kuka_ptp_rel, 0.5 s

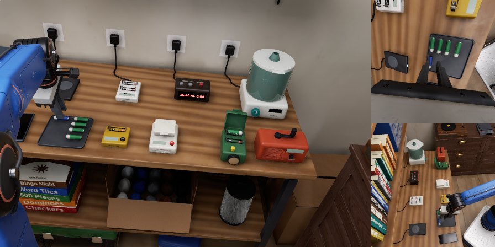R joints -57 -3 109 -4 58 103, 601 402 64, 21 21 -95, -67 -68 -30, 22. Camera 280 -455 789, 56 51 -66, 73 -68 9

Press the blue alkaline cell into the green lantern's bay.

PTP_REL {A1 -1.09, A2 3.03, A3 0.29, A4 -0.35, A5 -2.75, A6 1.99}
